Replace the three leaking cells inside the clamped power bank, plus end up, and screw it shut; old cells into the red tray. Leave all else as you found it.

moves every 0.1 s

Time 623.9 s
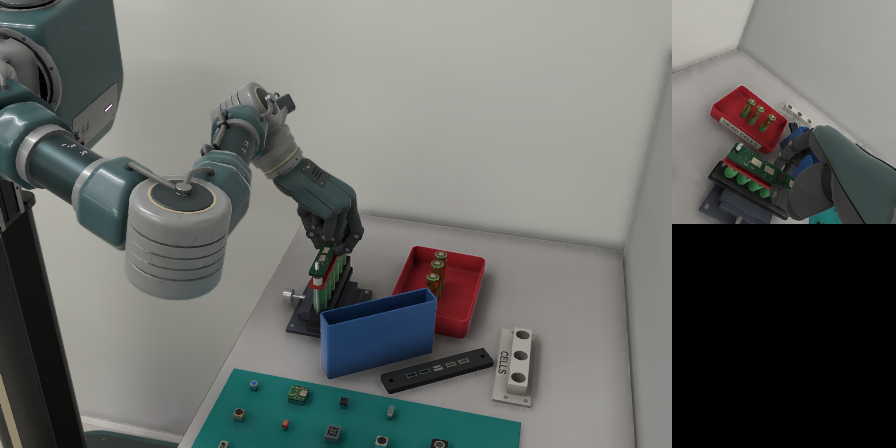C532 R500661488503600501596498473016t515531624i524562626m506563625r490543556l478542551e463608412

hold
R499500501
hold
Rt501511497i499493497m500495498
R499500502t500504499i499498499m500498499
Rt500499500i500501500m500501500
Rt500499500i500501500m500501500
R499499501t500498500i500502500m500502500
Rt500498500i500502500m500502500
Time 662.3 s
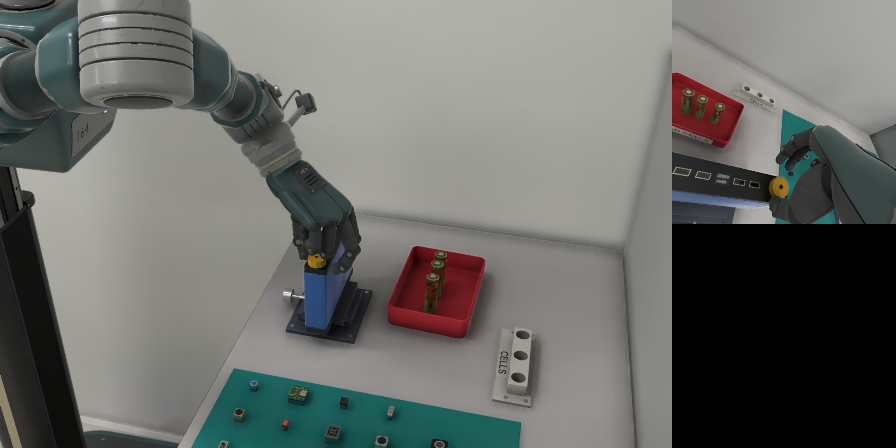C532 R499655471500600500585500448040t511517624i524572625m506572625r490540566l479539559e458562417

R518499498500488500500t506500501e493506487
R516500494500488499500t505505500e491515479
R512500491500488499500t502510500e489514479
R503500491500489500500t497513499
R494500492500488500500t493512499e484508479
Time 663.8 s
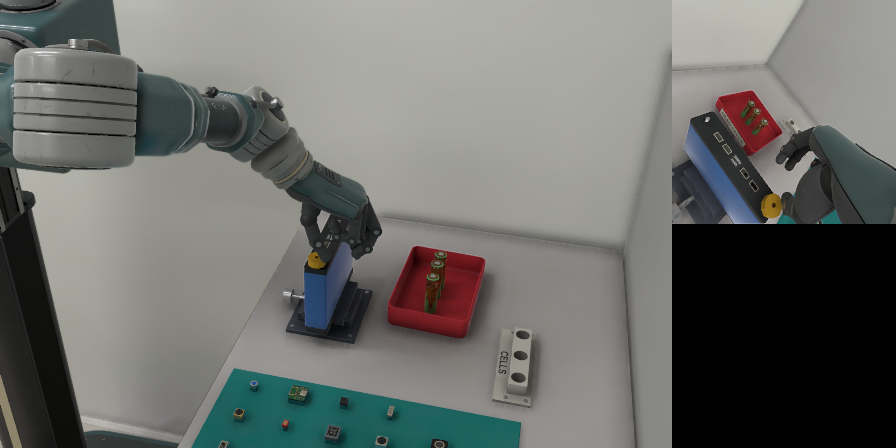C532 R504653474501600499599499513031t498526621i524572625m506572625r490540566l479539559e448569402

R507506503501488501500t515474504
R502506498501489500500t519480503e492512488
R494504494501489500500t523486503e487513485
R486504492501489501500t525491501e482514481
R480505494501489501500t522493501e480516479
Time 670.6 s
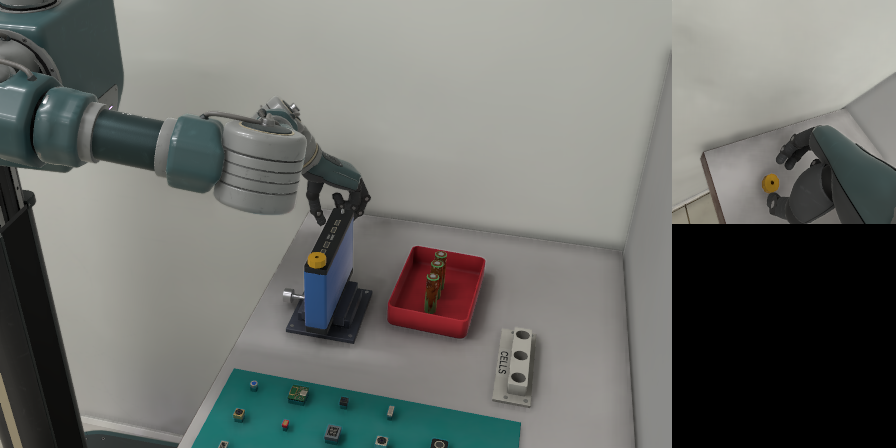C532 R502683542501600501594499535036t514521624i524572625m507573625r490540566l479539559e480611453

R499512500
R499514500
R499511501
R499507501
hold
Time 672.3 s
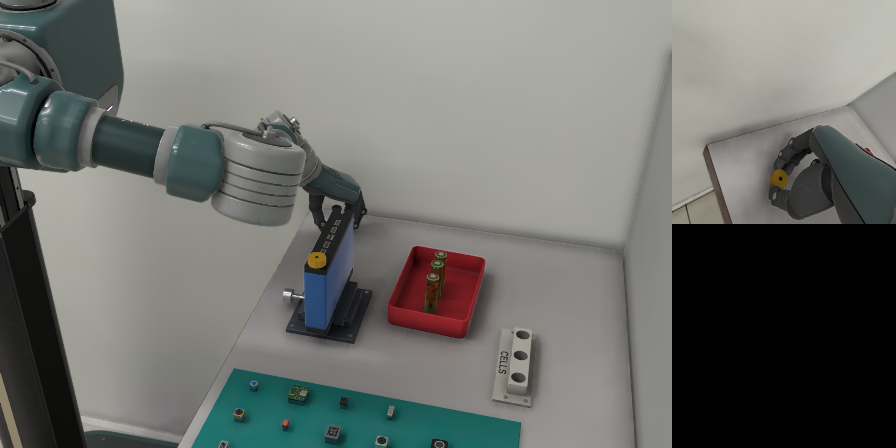C532 R502689542501600501594499535020t515529625i524563625m507564625r490540566l479539559e479615453

Rt501511496i499496498m499495498r500500497l500500498
Rt501517495i499493498m499493497
R499499501t501515495i499493497r500500497l501500497
R499492501i499492498m500492497r500500497
R499483500t501514496m500491497l501501498
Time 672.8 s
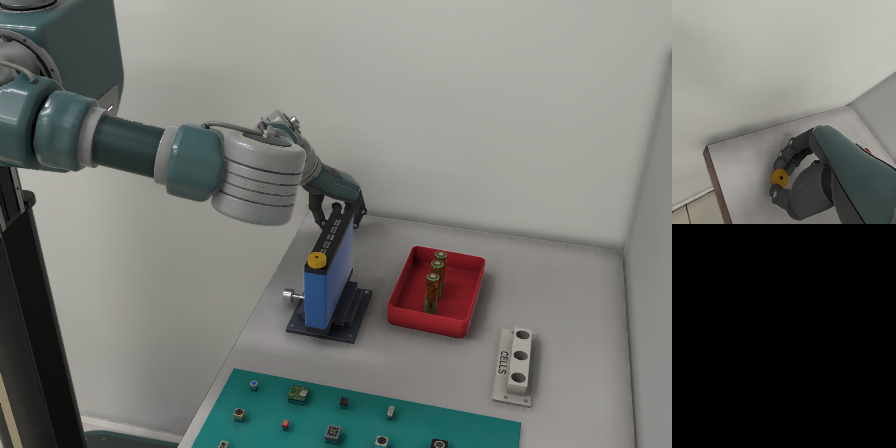C532 R502688542501600501594499535017t515532624i524562625m506564625r490540562l479539556e479614453

R499471500r500500497l500500498e503480496
R499460499l500500498e503473494
R499451498m500492497r500501497l500500498e502469492
R500448496500499500500e501466490
R500447493r500501498l500501498
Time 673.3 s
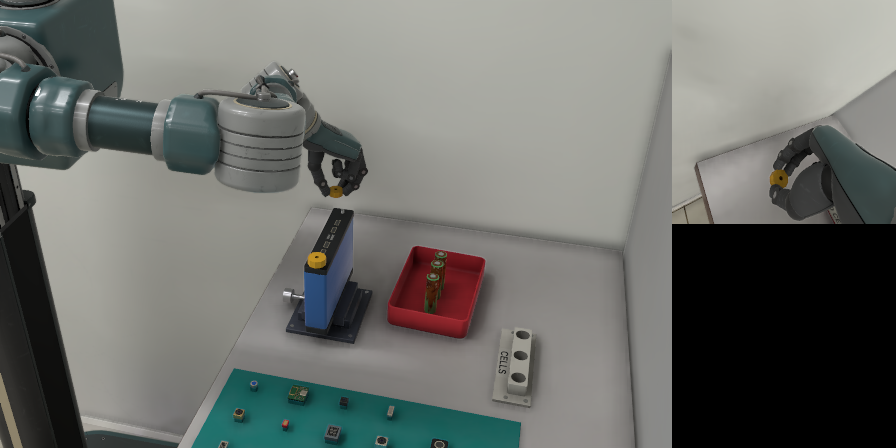C532 R502666541502600501593498535017t515531624i524561625m506563625r490541558l479540553e480600450

R500449486500498500500
R501459472499495500500r499501498
R502473459499493500500e485481453
R503487451500492501500l500501499e480490447
R503498449500492501500e476499446
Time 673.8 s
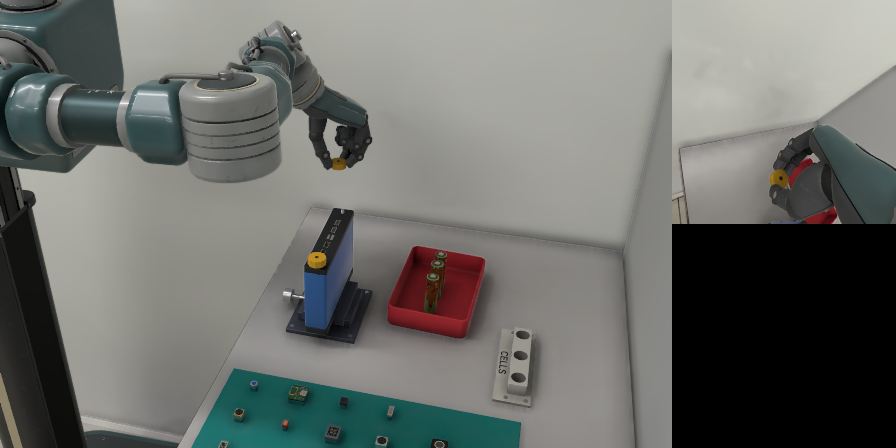C532 R503648524501600501590499544017t515531624i524561625m506563625r490542556l478541552e474588430

R503506453499493501500e475504451
R502510462499494501500e477504461
R502509474500495500500
R501506484500497500500
R500503493
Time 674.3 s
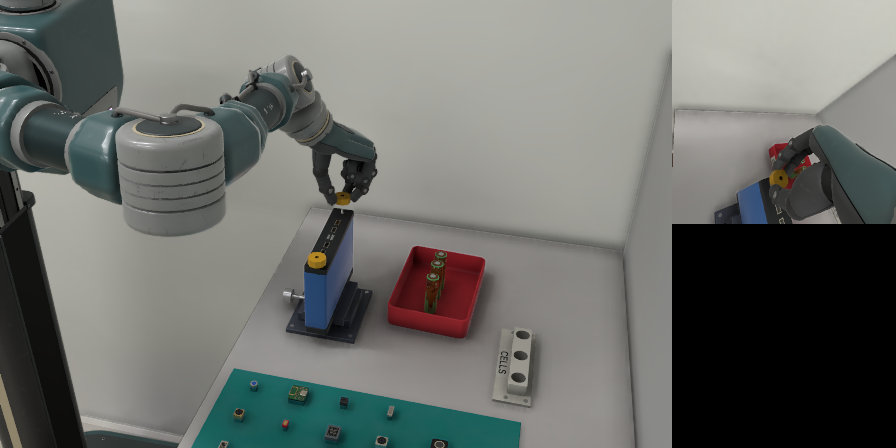C532 R504651505500600501585499553017t515531624i524561625m506563625r490542556l478542551e464590412

hold
hold
hold
R499500501
R499501501t500515496r500501500
R500504501
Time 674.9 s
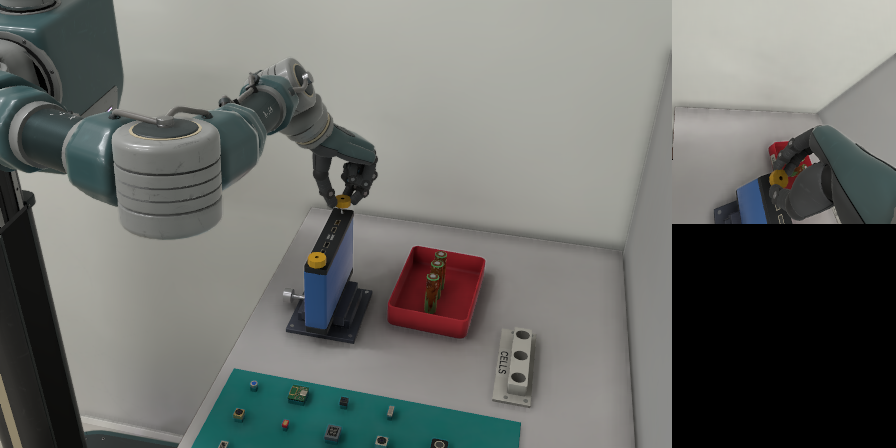C532 R504652505500600501585500553017t515531624i524561625m506563625r490542556l478542551e463591411

R500506502
R500507502
R500505501500507500500
R500502501499519500500t500513496m500493497
R500501500499532500500i498494498m500494498
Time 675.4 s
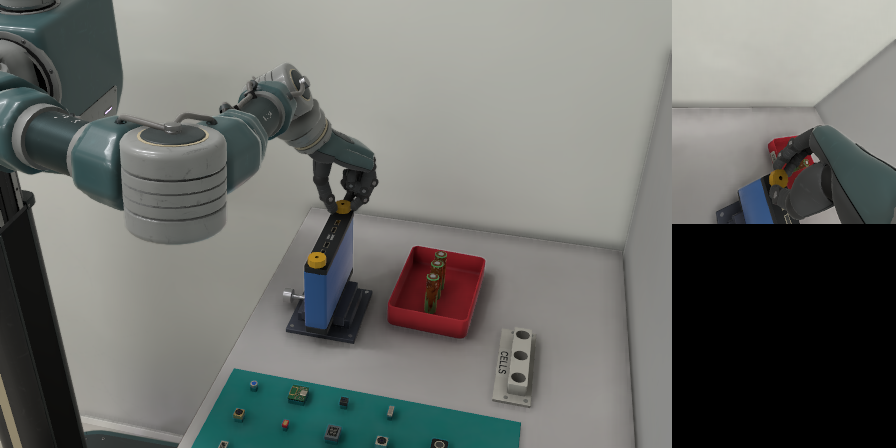C532 R504654505500600500591500542016t514531624i524561625m506562625r490543556l478542551e465593414

R500501500500543500500t501512496m500495498e519503530
R500501500500549500500
R500502500499551501500t501513496i499494498e522505542
R499501500499551501500t501515496i499494498m500494498
R499500500499551501500t501516495i499494498e517490546
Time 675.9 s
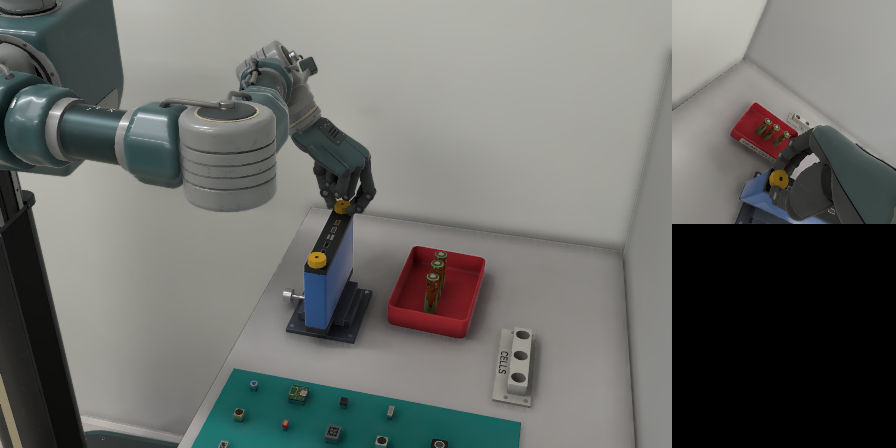C532 R505654505500600501591500458017t515530624i524561625m506562624r490543556l478542551e476596433

R499500501499551501500e513469548
R498500501499551501500t501516495e507457547
R498499500500551501500e503471539
R499498500500551501500
R499498500500543501500
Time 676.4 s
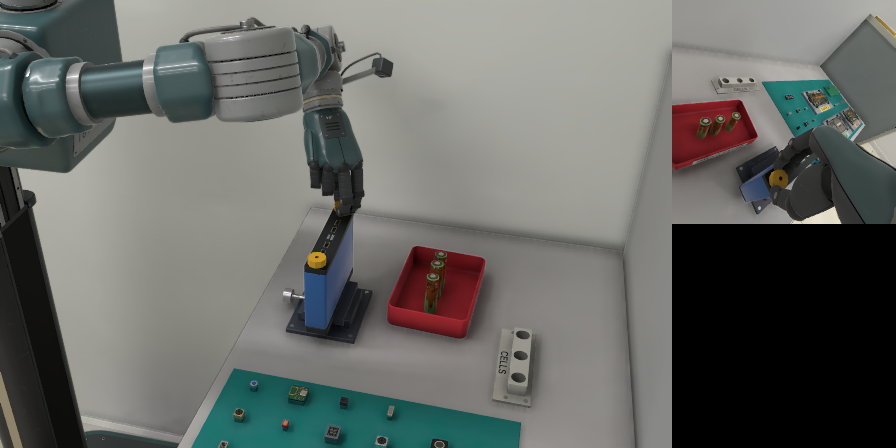C532 R505654505500600500519500402017t514531624i524561625m506563625r490543556l478542551e480583454

R498498500500528500500
R497499501499516500500e499487512
R497499501500513501500e492453525
R498498500500513500500e488448527
R499498500500508499500
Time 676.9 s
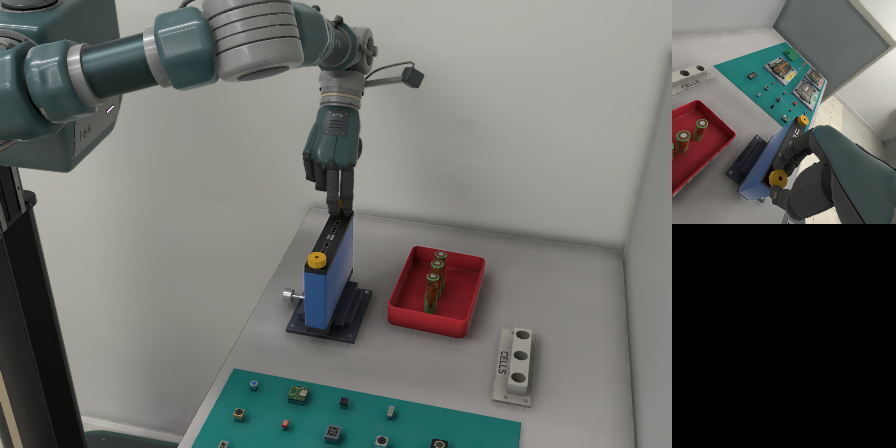C532 R505654505500600500481500402017t515531624i524561625m506562625r490543556l478542551e478572464

R499498500
hold
hold
R499500500501500500500t501508498i499496499m500496498e499498500
R498502499t499500500i500499500m500499500
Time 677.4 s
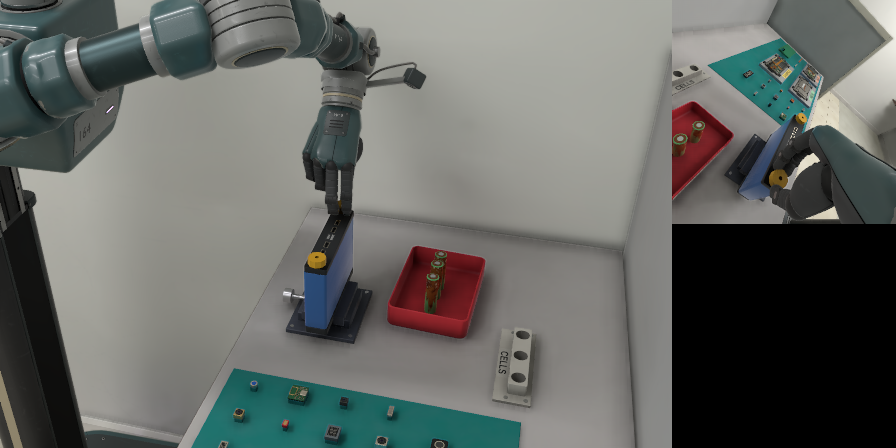C532 R505654505500600500479500402017t515531624i524561625m506563625r490543556l478542551e477570465

R498502497t500499500i500501500m500501500
R498501494500499500500t500499500i500502500m500502500
R502501491500495500500t500499499i500504500m500503500e501503490
R506501487500490500500t500500499i500504500m500504500e503508484
R506501482499488500500t501498499i500508500m500507500r500499502l501498502e503512477
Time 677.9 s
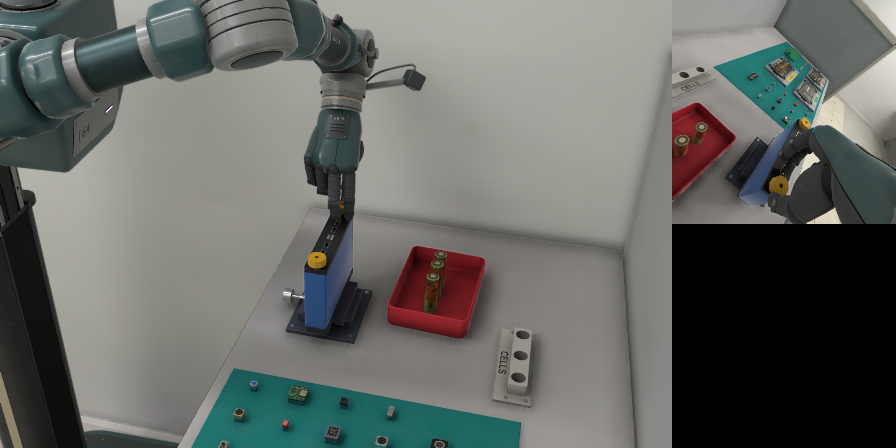C532 R506654502500600501486501401030t513520625i524565625m506565625r490543556l478542551e477571461

R504501479499488500500t502501499r500498506l501497503e501510474
R499501481500488500500t501506499r500500505l500498505e499504477
R494501485500487500500t498511499m500502500r500499503
R489501495499487500500t494512499r500500502l500500502
R487500504499487500500t491508499r500500502l501500502
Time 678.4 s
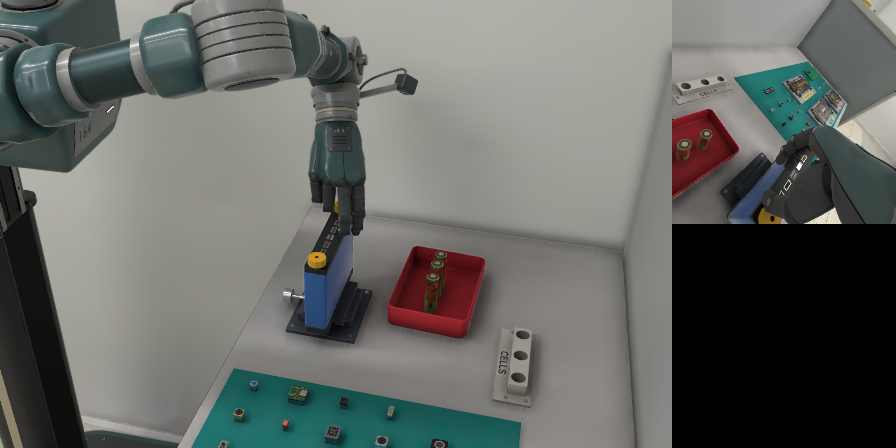C532 R506654494500600500508500400033t520524624i524571625m506572625r490541562l478539556e477572451

R490500514500487500500t492502500r500500502
R493501519500487500500t494498500r500500502l501500502
R498501521500487500500t496493501r500500502l500500502e503506509
R503501519500487500500t500489502r500500502e504512505
R509500513500487499500t503488502e503510502
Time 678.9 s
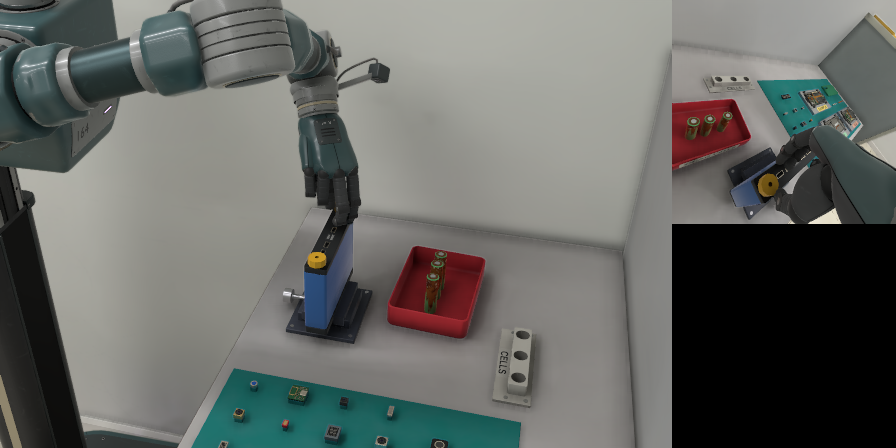C532 R503654501500600500530500405030t508527623i524571625m506572625r490541565l478539559e477573454

R513500506500487499500t506491502r500499501
R514500498500488500500t506494502
R514500491500488500500t506497501
R512500487500488499500t505501500
R508500485500488499500t503506500
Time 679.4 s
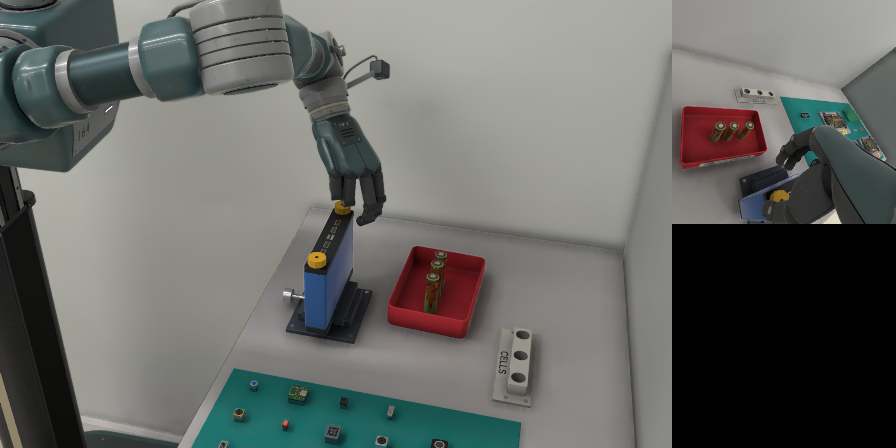C532 R511654500500600500551500414046t517511625i524571625m506572625r490540566l478539559e477573450

R502500487500488500500t500510500
R495500491500488500500t496512499
R488500498500488500500t492510499
R483501504499487500500t490505499e497494496
R482500511499487500500t489499500
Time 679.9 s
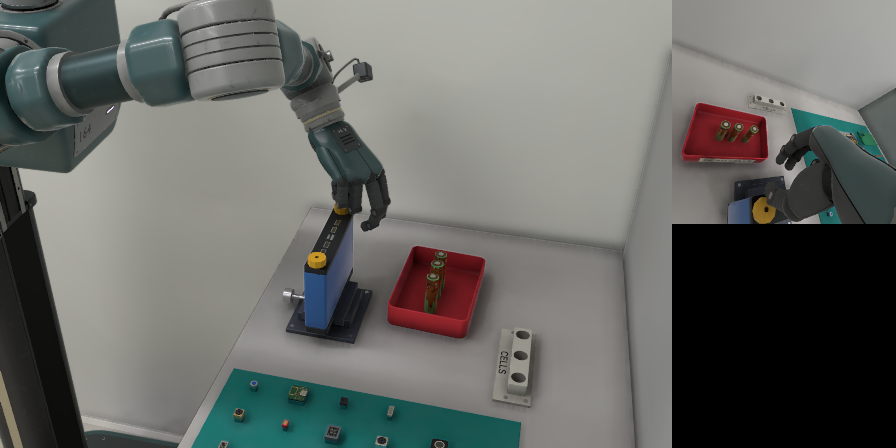C532 R510654497500600500568500427025t520532623i524571625m506572625r490540566l478539559e475571443

R484501516500487500500t490492501
R490501519500487500500t493486502
R498501518500487500500t499483503
R507501514500487500500t504485502
R513502508500488501500t506489502
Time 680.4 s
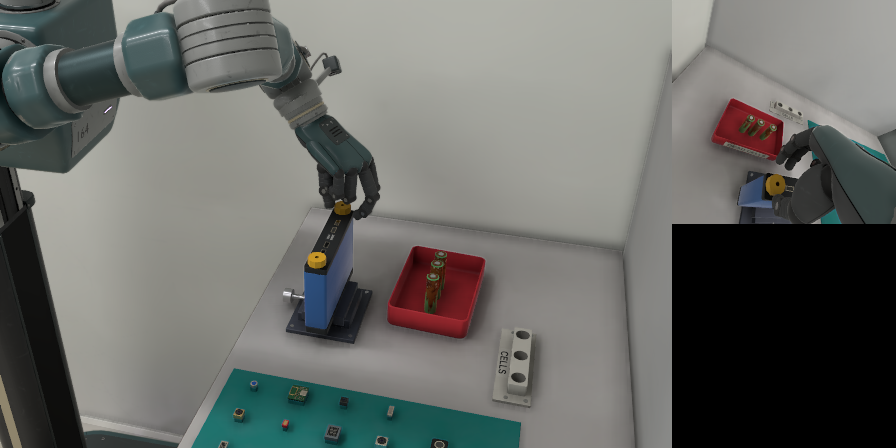C532 R507654504500600500584500445037t509520624i524571625m506572625r490540566l478539559e475570445

R517500501500488500500t506495501
R517499496501488499500t505501500e496498488
R514499493501488499500t504507500e495498485
R510500491500488500500t501513500
R501500490499488500500t496516499
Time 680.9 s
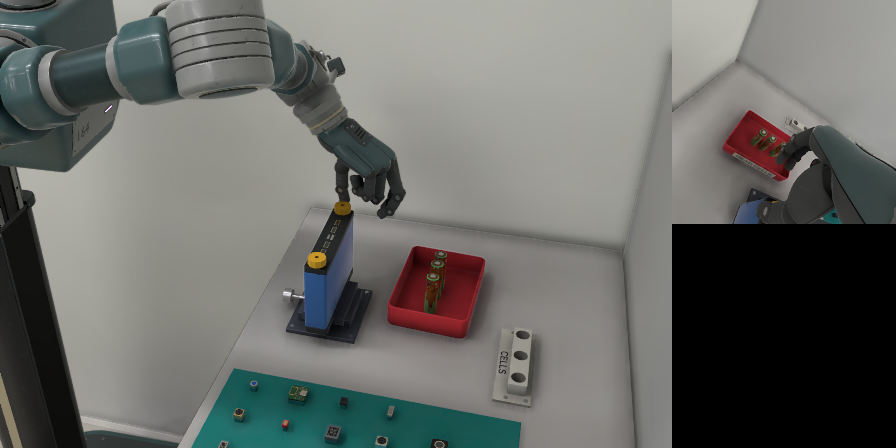C532 R515654504500600501594501465047t523510625i524571625m506572625r490540566l478539559e473570439

R492500491499488499500t492516499
R483501494500488499500t490509499
R479500499500487500500t489501499
R479501505500487501500t490494501
R482500511500487500500t492486502
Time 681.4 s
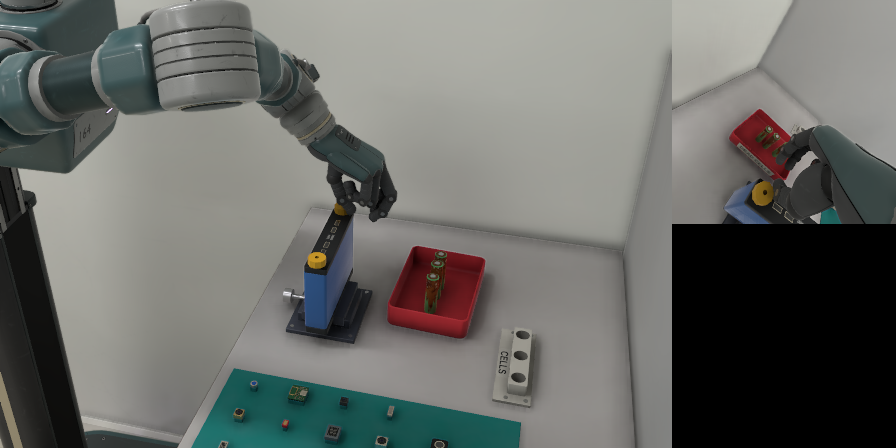C532 R509654501500600500599500486019t513538621i524571625m506572625r490540566l478539559e470569431

R488500515500488500500t497482504e500498501
R497501517500488500500t502481504e501498503
R505501517500487501500t505480504
R510502515500487501500t509481503
R513503512501488501500t513484503
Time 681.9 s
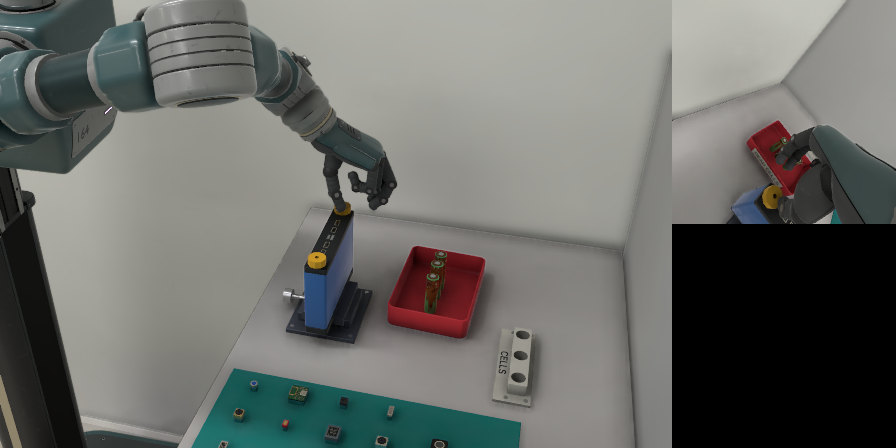C532 R511653506500600499600500509037t500520623i524571625m506572625r490540566l478539559e470568432

R512504509501488500500t518490502
R508504503501489500500t522498503
R503503499501489500500t526506502
R496503495502489499500t525512502e493502485
R489504494502489499500t522517500
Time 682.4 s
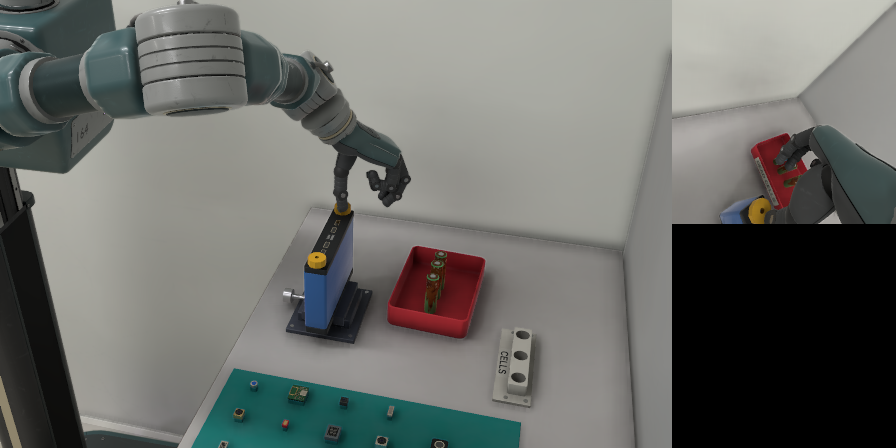C532 R514653506500600499595500531051t512506624i524571625m506572625r490540566l478539559e468569427

R482505496501488500500t518518499
R480505499501488500500t514516498
R481505504501489499500t512511499
R483504508501490500500t511506500
R485504508501493500500t510501501
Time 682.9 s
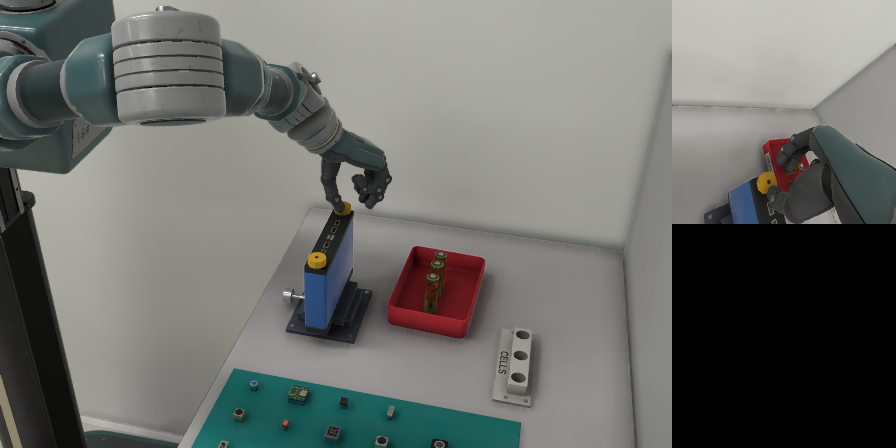C532 R508653504500600500586500551028t518529623i524571625m506572625r490540566l478539559e464568421

R487504505t511497501
R491506502t508494501
Rt501493501
Rt491495500
Rt489497500
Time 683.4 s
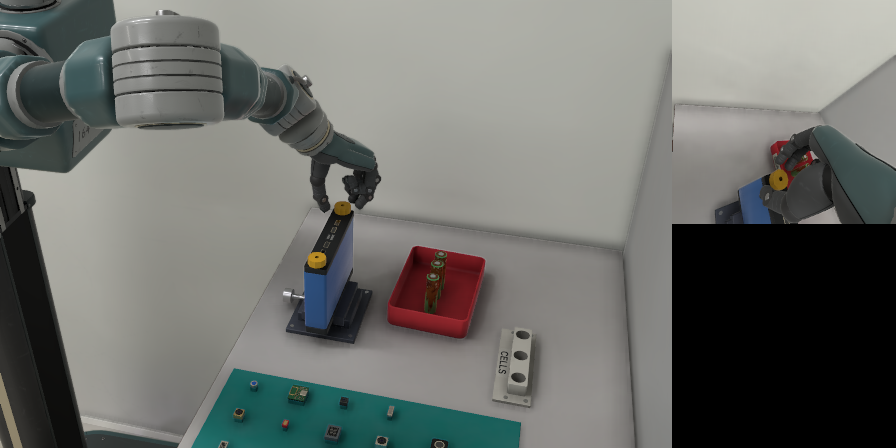C532 R504655505500600500585499553034t524523624i524571625m506572625r490540566l478539559e464569420

Rt491498500
hold
Rt498505500i500496500m500495500
Rt499511500i500490500m500489500
Rt500502500i499500500m500499500
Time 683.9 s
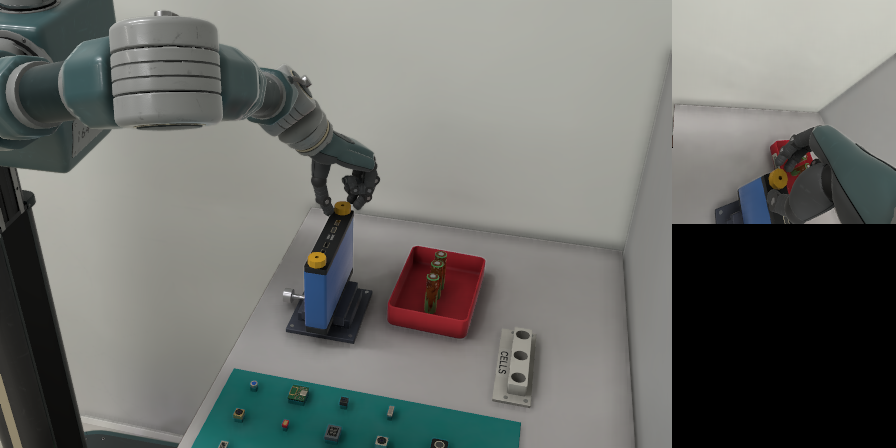C532 R504655505500600501585499553026t515526624i524567625m506567625r490540566l478539559e464569420

Rt501509498i499496499m500497499r500500498l501500499
Rt500502500i500497500m500499500r500500501l501500500
Ri501497500m500501500r500500501
Rt499496501i500497501r500500501l500500501
Rt500506498i499499499m500497499r500500499l500501500
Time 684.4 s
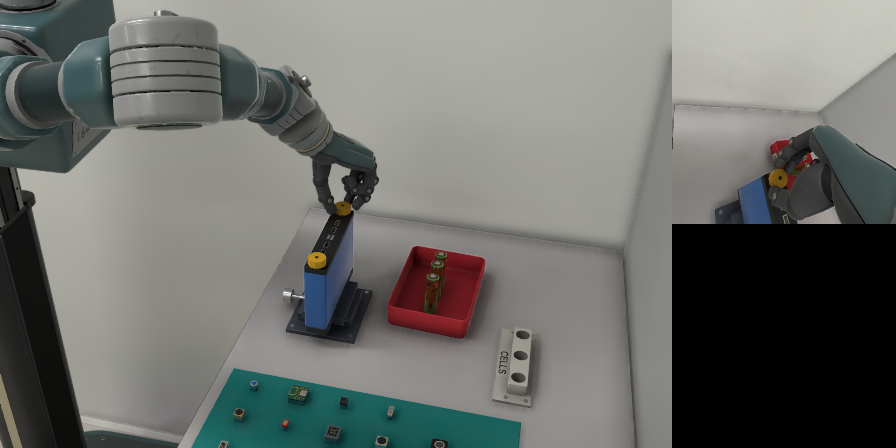C532 R504654505500600501585499553022t515529625i524564626m506567625r490540566l479539559e464569420

Rt501515495i499495498m500492497r500500497l500500498
Rt502519494i499493497m499490497
R499500501500507500500t501513496i499494498m500494498r500500497l501500497
R500500502500519501500t501513496m500494498r500500497e507501510
R500501502499532501500r500500497l501501497
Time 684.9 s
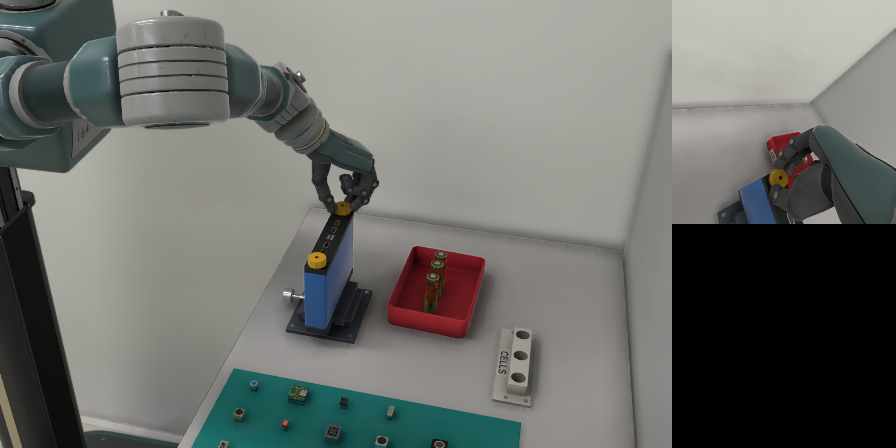C532 R504655505500600501593500536017t514532623i523563624m507564624r490540562l479539556e465570421

R500501502499542500500m499493498r500500497e517502530
R500501501500541500500t504515495i499494498m499492497r500500497l500500498
R500500501500530500500t506518494i499493498m499491497l500500498
R500500500499521500500t508520493i499493498m500490496r500501497l500500498
R500500500499518500500m500489496l500501498
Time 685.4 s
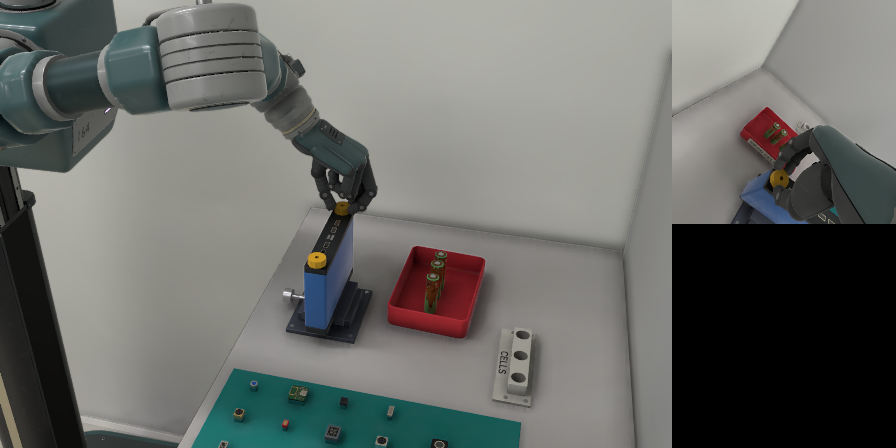C532 R504655505500600500598500480016t511532623i524561624m506564624r490540558l479540553e472571434

R499501501500518500500t509520493e506500516
R499501500500517500500i498493498r499501499l500501499
R499499501500495500500
Rt510520493r500501499l500501499
R499500500500494500500
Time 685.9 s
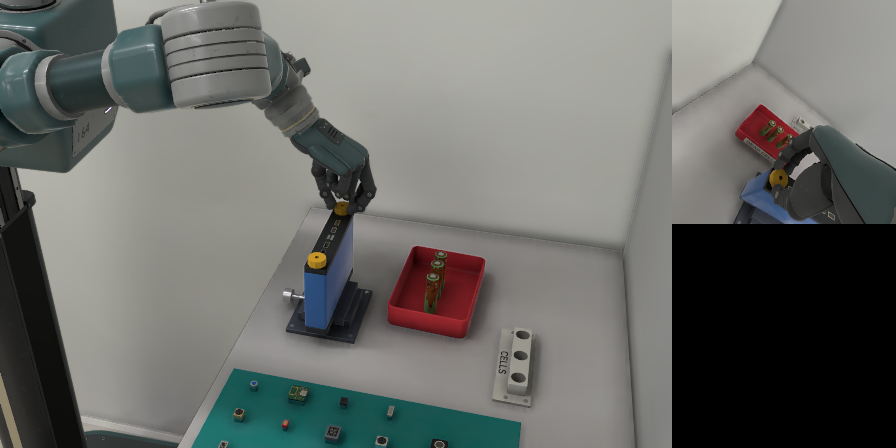C532 R504654505500600501597500475016t513532623i524562625m507564624r490542556l478542551e473571436

hold
Rt509520493i498492497r500501499
Rt505512497i499495499m499494498r500501500
R500500502t501502500i500499500m500499500r500500501
Rt500499500i500501500m500501500r500499500
Rt500499500i500502500m500502500
R499500501t501499500i500503500m500502500
